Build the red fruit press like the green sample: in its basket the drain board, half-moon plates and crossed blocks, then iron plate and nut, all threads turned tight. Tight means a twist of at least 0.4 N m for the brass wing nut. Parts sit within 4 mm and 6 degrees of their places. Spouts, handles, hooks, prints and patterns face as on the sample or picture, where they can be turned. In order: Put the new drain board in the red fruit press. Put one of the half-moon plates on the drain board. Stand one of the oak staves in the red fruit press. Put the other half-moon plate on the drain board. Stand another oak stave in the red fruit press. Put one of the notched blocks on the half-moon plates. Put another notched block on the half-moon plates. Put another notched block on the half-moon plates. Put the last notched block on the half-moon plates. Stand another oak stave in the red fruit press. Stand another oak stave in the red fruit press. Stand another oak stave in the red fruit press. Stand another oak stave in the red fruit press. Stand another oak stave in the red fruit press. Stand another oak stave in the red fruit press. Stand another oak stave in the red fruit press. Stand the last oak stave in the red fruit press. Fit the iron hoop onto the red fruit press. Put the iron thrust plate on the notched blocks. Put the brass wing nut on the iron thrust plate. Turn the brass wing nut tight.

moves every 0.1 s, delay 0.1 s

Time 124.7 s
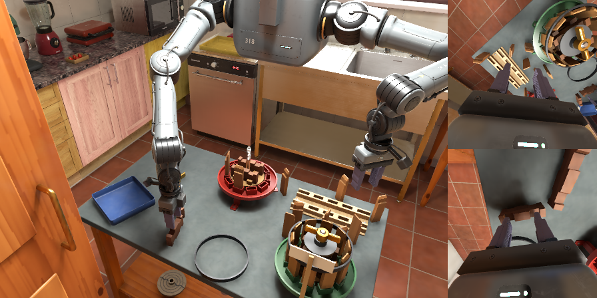C536 R451722443499600500527500596048e446607503 L596665427500600500404500472048e659582459

R500516500500499499500
R500509500
R499504499
hold
hold
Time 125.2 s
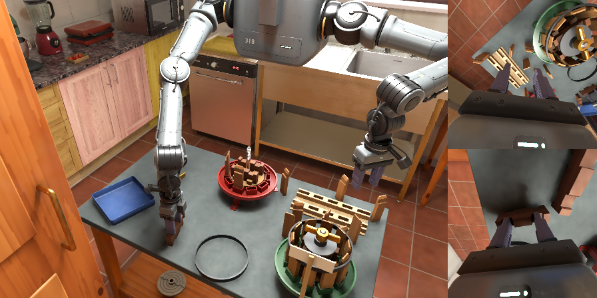C536 R451728443500600500526500597048e453613502 L596665427500600500404500472048e659582459

R500500500500500500460
R500500500500500500460
R500500500500500500460
hold
R500500500500500500460
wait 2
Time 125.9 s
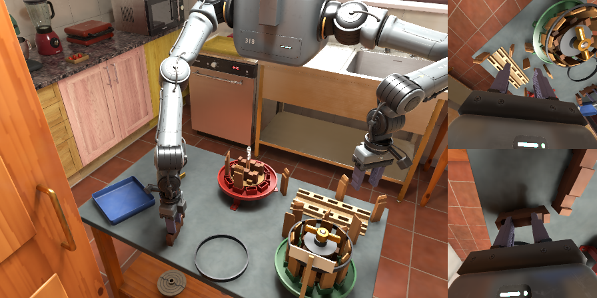C536 R451728443500600500526500597037e453613502 L596665427500600500404500472048e659582459

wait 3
R500495500
R500487500
R499471500
R500456500
R500449500e468465504
